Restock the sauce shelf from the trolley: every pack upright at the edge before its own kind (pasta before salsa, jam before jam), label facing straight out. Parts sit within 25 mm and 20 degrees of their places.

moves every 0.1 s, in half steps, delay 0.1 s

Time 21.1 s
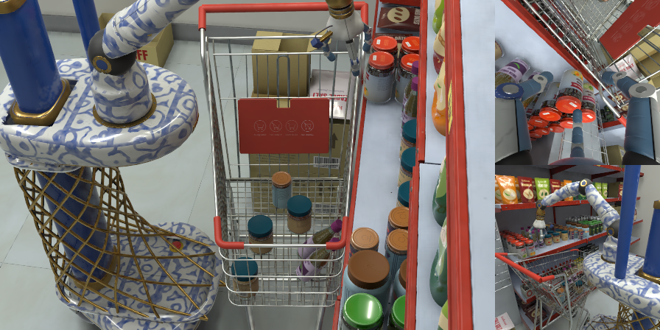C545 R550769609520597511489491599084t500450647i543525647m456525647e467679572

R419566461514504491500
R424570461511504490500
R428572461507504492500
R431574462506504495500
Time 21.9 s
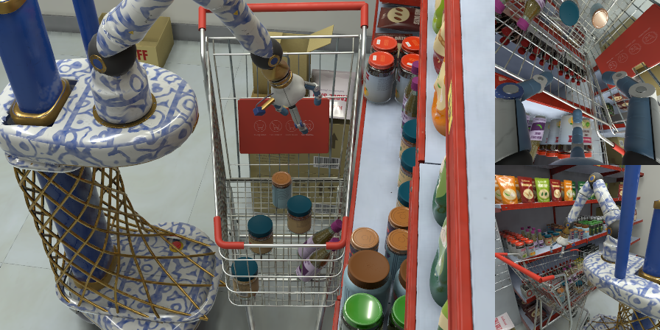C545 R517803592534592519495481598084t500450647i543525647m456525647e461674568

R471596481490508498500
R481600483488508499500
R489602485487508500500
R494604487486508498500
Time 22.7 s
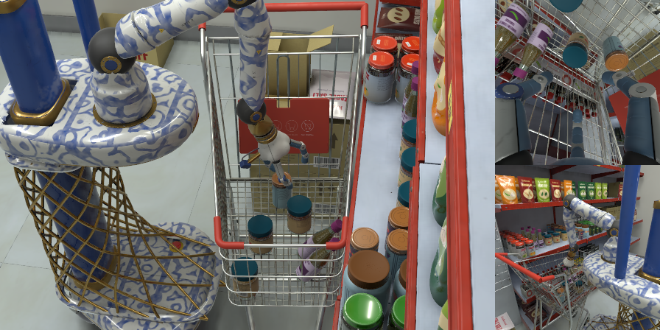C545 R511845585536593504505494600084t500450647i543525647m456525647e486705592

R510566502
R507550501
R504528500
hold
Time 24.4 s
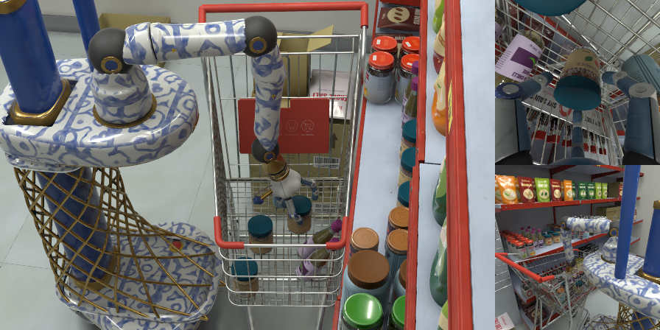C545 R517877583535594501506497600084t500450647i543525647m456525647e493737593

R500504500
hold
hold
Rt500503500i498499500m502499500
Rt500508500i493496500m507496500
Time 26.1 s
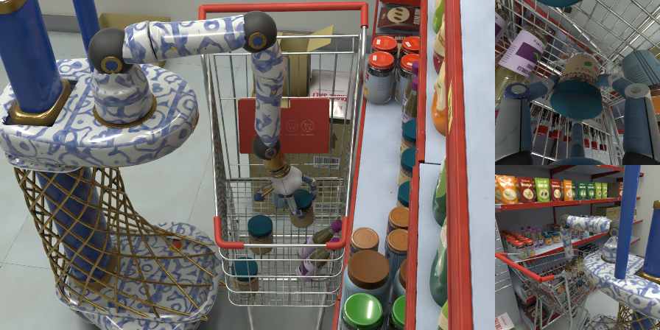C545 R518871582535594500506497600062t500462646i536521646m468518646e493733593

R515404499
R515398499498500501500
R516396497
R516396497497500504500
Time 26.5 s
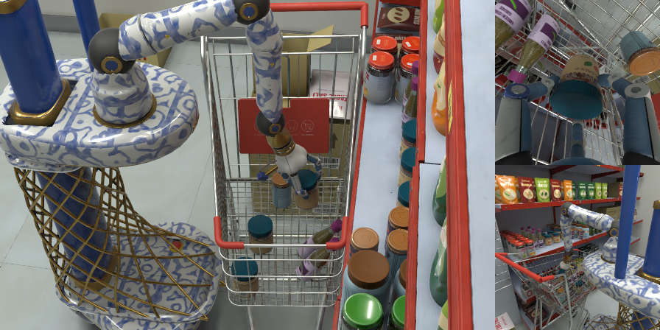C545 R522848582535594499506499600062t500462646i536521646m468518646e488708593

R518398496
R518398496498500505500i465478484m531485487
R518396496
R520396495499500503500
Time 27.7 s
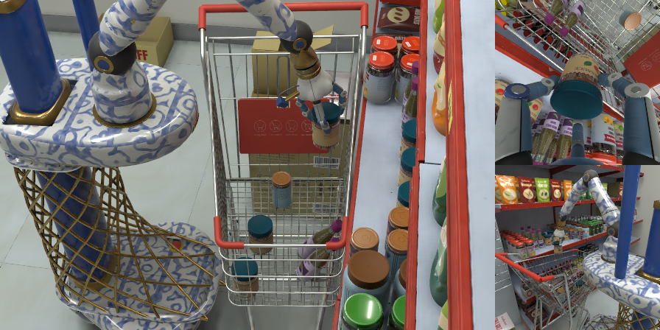C545 R535787576529596498507500600062t500462646i537521646m468519646e458670576

R563450459502502499500
R568468461
R566484467
R555494472
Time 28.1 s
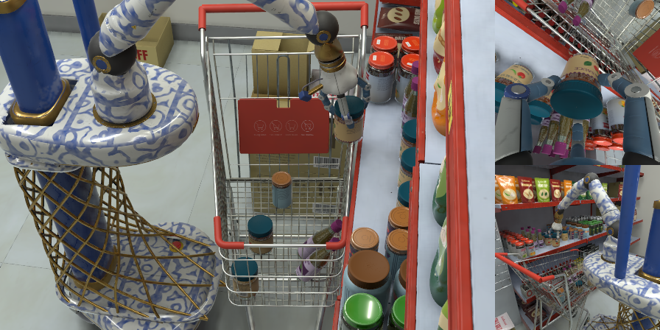C545 R549778568528596499508499600062t500462646i537521646m468519646e460673571

R541500479501500497500
R522500490
R507500497
Rt501526490i465478483m529484488
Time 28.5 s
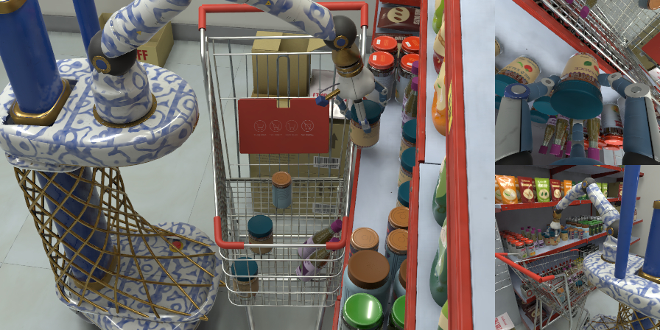C545 R556778564529596500508498600062t500462646i537521646m468519646e466679568

hold
R500496500
R510502493
R522508485499500503500
R529518482498500505500
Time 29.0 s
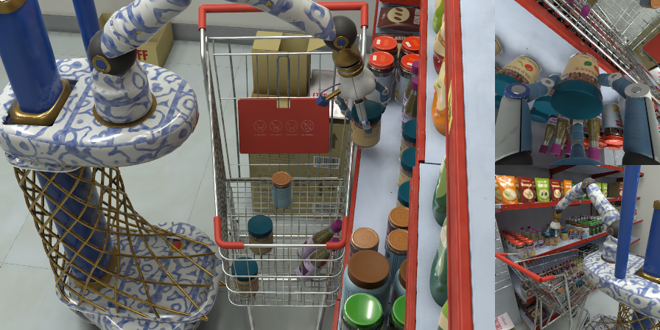C545 R557778564529596500508498600062t500463646i537521646m468519646e466680567

R529524482498500505500
R520528486498500505500t501526490i464477482m528484488
R510528493
R504522498
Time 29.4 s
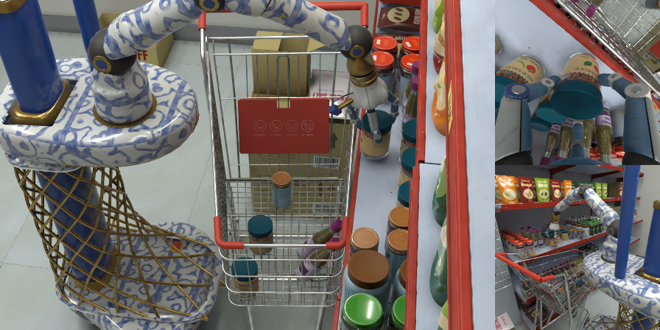C545 R563784560525597499507499600062t500463646i537521646m468519646e473688566

R500514500
R500506500
hold
hold
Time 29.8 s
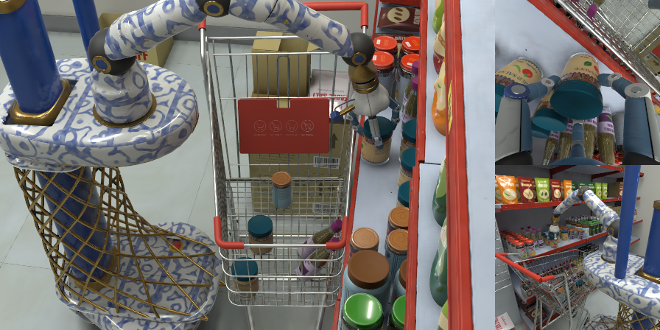C545 R563788560525597499508500600063t500462646i537521646m468519646e475690566

Rt500514496i481488494m515492496
Rt500501500i500500501m501500500
R500500500t500499500i501500500m499500500
Rt500499500i501501500m499501500
Rt500498500i501500500m499501500
Rt500498500i502501500m498501500
R500498500t500490500i507504500m491505500
R500494500t500486500i512507499m487507500
R497484499t500485501i511507500m486507501
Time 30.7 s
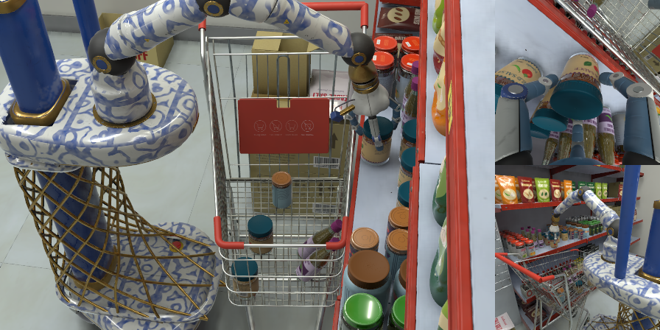C545 R563788560525597498508500600072t500457646i541523647m464521646e475690566

R497472499t500491500i506504500m491505500
R496456497t500496500i501501500
R494446496
R492448497
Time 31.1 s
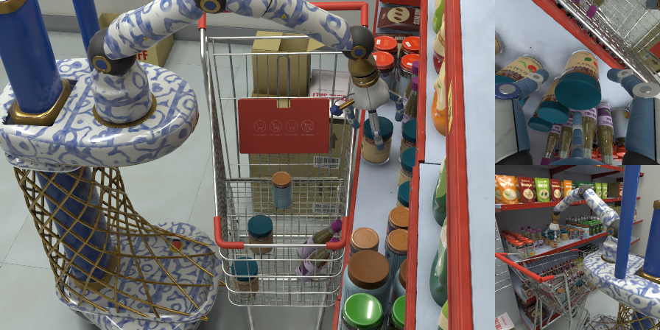C545 R563780560525597498508500600099t500443647i550529647m451529646e471686566

R489456501
R483466510
R470478521499500503500
R456496534502502504500
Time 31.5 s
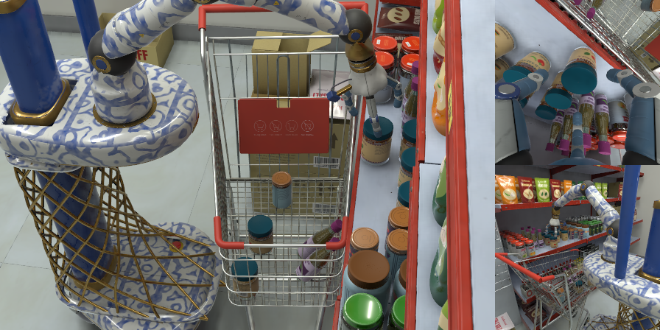C545 R560772560525597498508500600099t500443647i550528647m450529646e468682567

R445516544504506503500
R438536547505514506500
R431550546506522508500
R431556537509528509500
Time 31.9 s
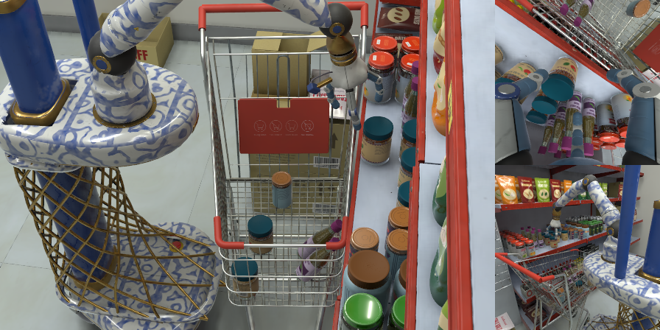C545 R547776570522598499515498599099t500443647i550528647m450529646e462674572

R432556525509532509500
R434556516505534511500
R436556510504536514500
R436558506503536512500
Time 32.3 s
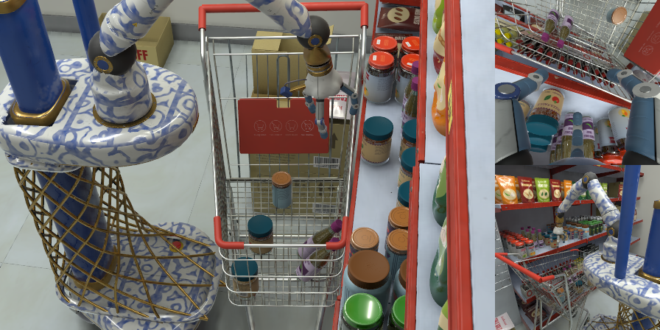C545 R534787575516599499536495593099t500443647i550529647m450529646e461673575

R434560500501534511500
R433560499500534509500
R434560496498536505500
R435560493497536504500
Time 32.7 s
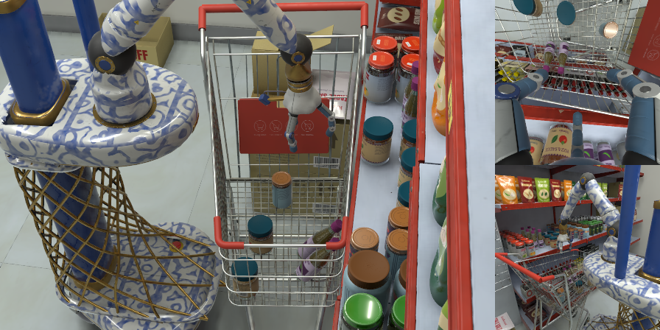C545 R519800575508600497560498580099t500443647i550529647m450529646e463674578

R434560491496536502500
R436564491496536500500
R438566492496536497500
R445570491497536495500
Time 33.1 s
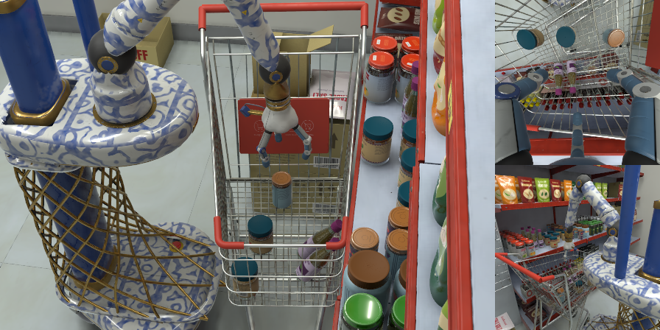C545 R503816573505600492582500558099t500443647i550529647m450529646e469679585

R449572491498536492500
R454576491499534489500
R459578493501534488500
R467584491501534488500
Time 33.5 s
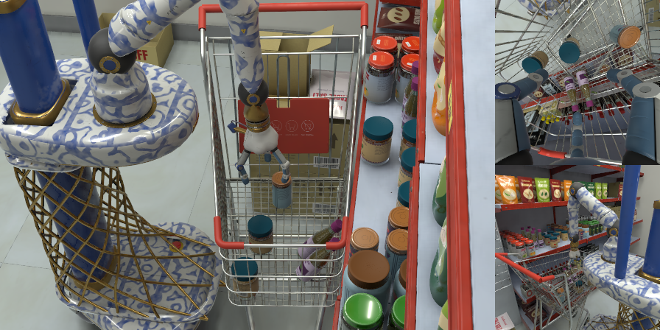C545 R493832571510599489594495534099t500443646i550529647m450529646e479691587

R473586490502530490500
R481584493503522492500
R489576496501516493500e533580476
R496562495500508496500e523566478
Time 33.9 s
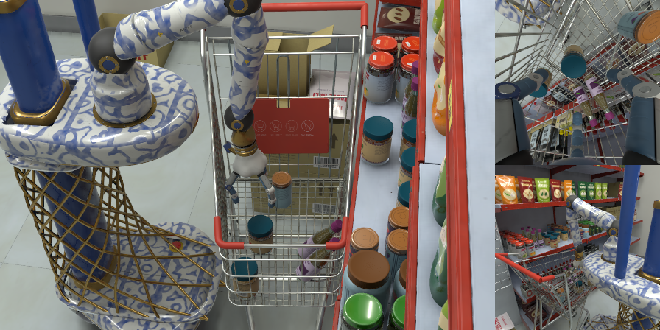C545 R488849569513598488598489516099t500443646i550529647m450529646e487705584

R500548496501504497500e515552490
R501526497e508528498
Re502508499
R499500503
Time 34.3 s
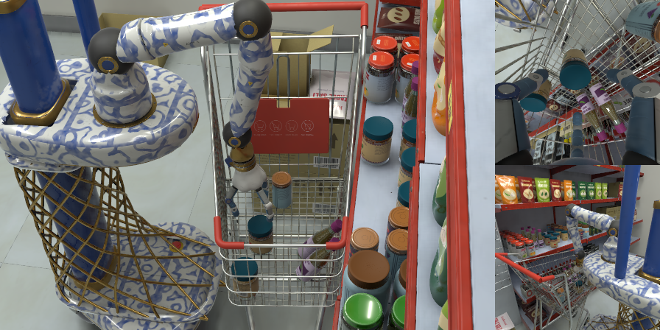C545 R487859569515598488598487511099t500443646i550529647m450529646e490717581

hold
R500500500
hold
hold
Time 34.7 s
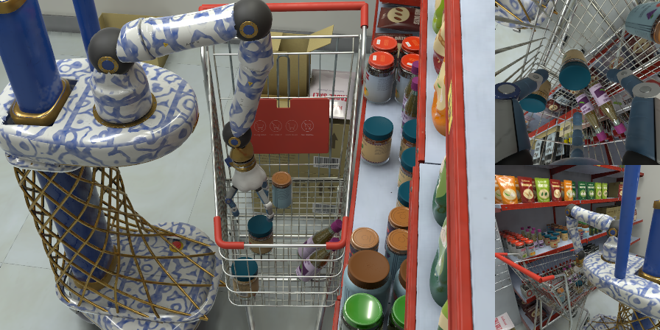C545 R487860569515598488598487511099t500443646i550529647m450529646e491717582

R502498499
hold
hold
hold
R502516495t500506500i495498500m505497500
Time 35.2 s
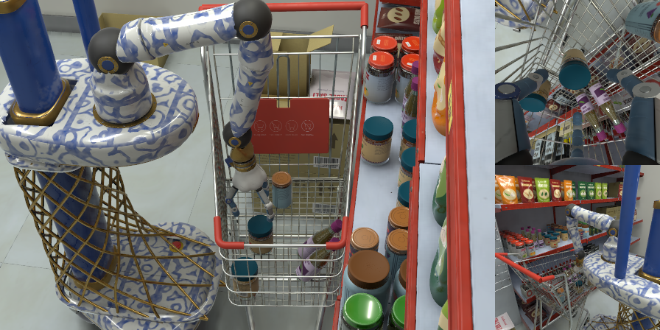C545 R488859569515598488598486511099t500443646i550529647m450529646e490717581

R504532489
R504544485i495497500m505497500
R504550485i496497500m504497500
R504552489
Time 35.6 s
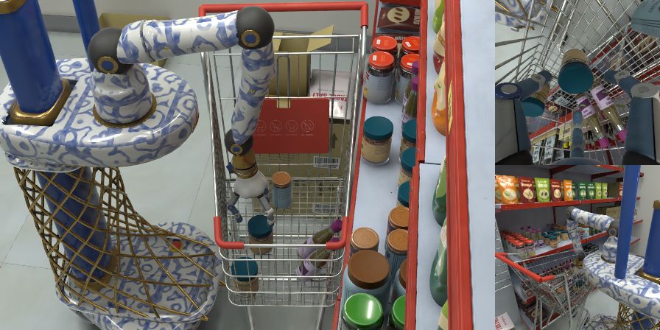C545 R488865567515598488598487511089t500448647i546527646m454526646e492723579

R502550495t500499500i499500500m501500500
R502540499t500505500i494497500m507497500
R500528500t500502500i499500500m501500500
R500514500t500504500i495497500m505497500
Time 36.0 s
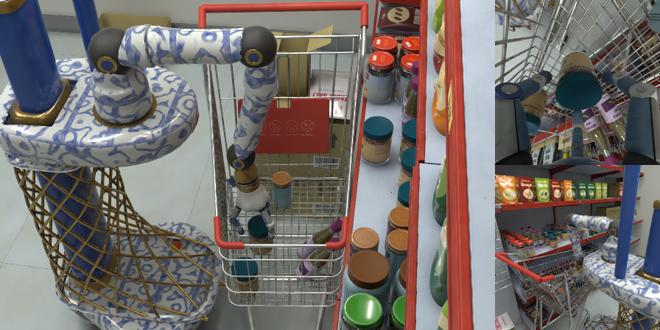C545 R489876565515598488598487511084t500449647i543525647m457525646e493733578

Rt500499500i502501500m498501500
Rt500499500
Rt500499500
Rt500503500i497498500m503498500
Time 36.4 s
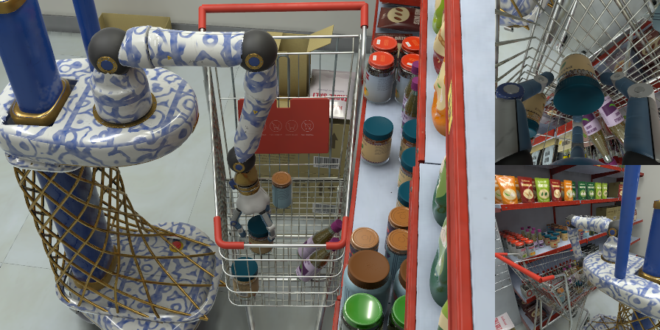C545 R489878565515598488598487511080t500451647i541524647m459524646e493735578

Rt500509500i491495500m508495500
Rt500512500i490494500m510494500
Rt500512500i490494500m510494500
Rt500505500i499499500m504498500
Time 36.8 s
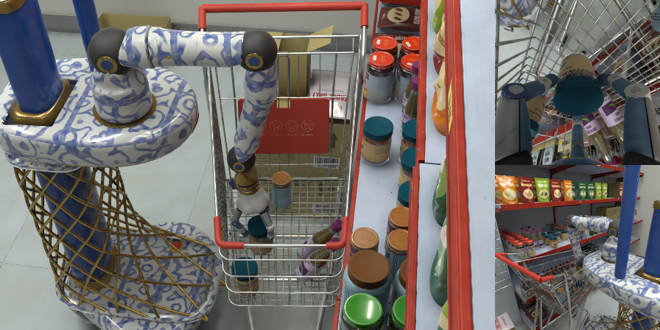C545 R489878565515598488598487511066t500459647i536521647m465520647e493735578

Rt500510497i486492496m513493496
Rt500520493i473484489m525485490
Rt500528489i464479482m534480483
R500496500t500528490i465479483m533481484
R505486497i466479484m532482485
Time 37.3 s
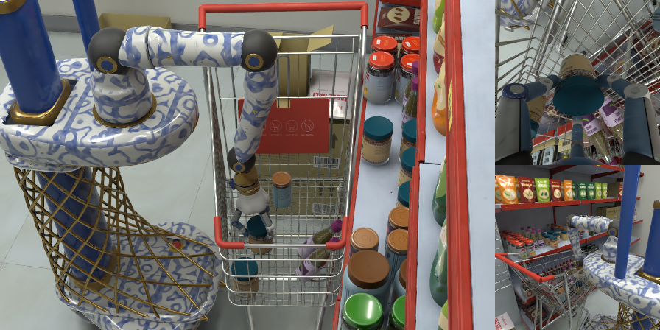C545 R489878565515598488598487511061t500461646i534522646m469518645e493735578

R510472493i467478484m529484487
R519450489
R524430486
R531414481
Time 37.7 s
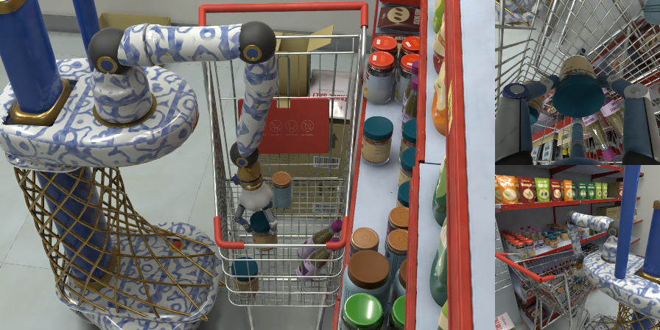C545 R492870563515598488598486511062t500461646i534521646m469518645e492729577

R536406478
R538404478i467477484m530484487
R536402478501502502500
R538402478501508502500
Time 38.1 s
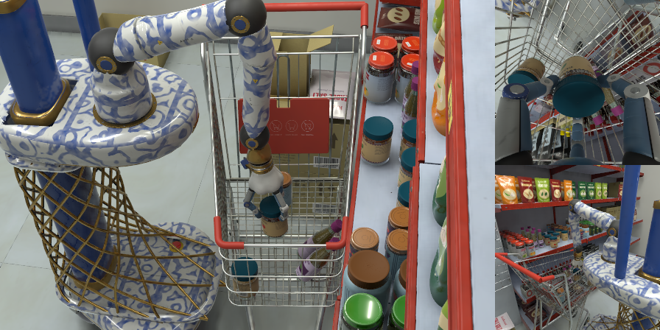C545 R500850559515598488598487511061t500461646i534521646m469518645e487709575

R538402478501510502500
R541402479503512501500
R540404477503514501500
R540404477500516500500
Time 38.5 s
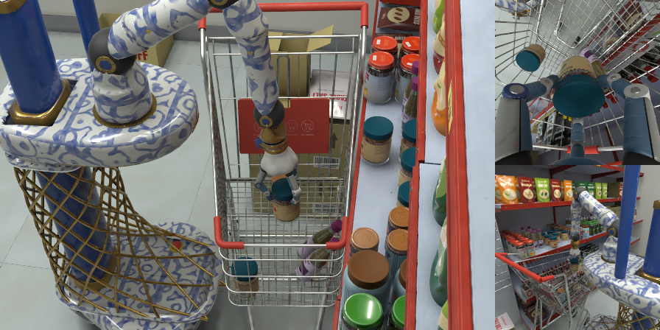C545 R509826554513599489599488502061t500461646i535521646m469518645e475688574

R541404479500514500500
R542402480501514502500i467476484
R540404477501514502500
R543404478501514502500
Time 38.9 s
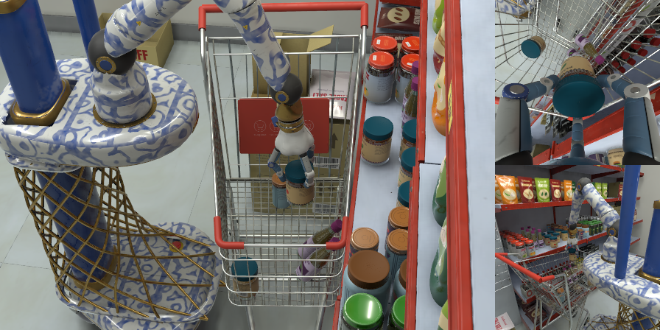C545 R517808550511599488599488492061t500460646i535520646m469518645e469679576

R545406479501516502500
R550408479500516500500
R558414477500514500500
R568426475500514500500
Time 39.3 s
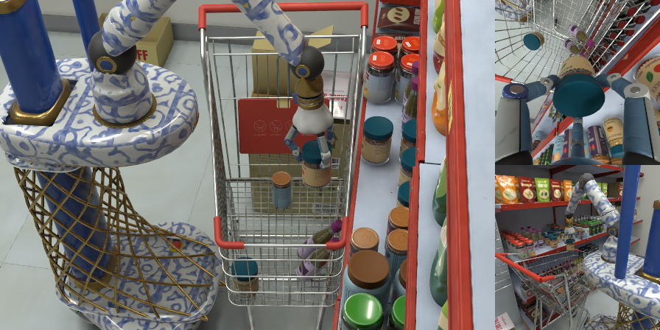C545 R527788545509599488598489481061t500460646i535520646m470518645e463674578

R577442475498514501500
R578462474498510501500
R574480478499506498500i468476484m528484488
R562492482499504498500
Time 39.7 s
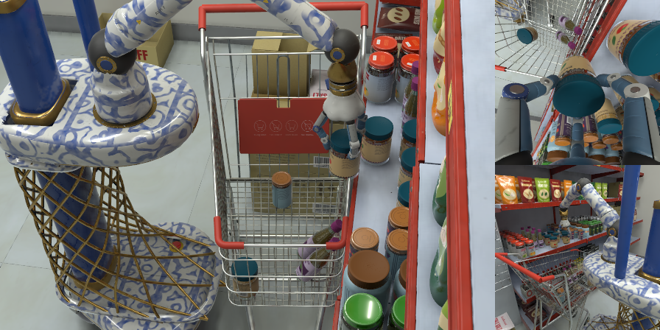C545 R543777540506599487596491472061t500460646i535520646m470518645e469680577

R549500486
R527502492499502498500
hold
hold
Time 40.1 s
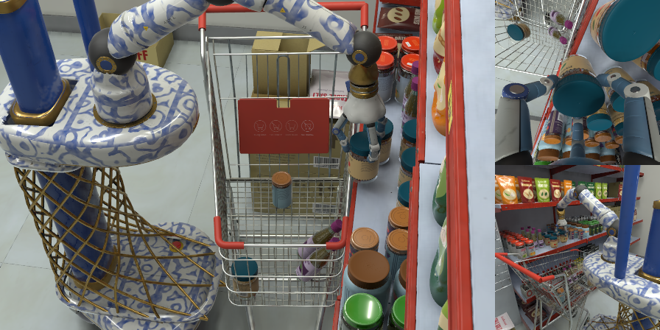C545 R552778537506599487595490470061t500460646i536520646m470518645e476689575

hold
R513504498501500497500
R524512495504500498500
R527520492505500497500i467477484m526484488
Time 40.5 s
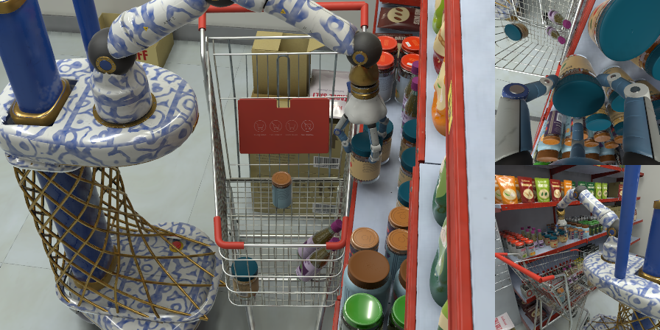C545 R554778537507599487595489470061t500460646i536520646m470518645e477689574

R523526492507500497500
R514526496505500497500
R506524499504500498500
R502518499
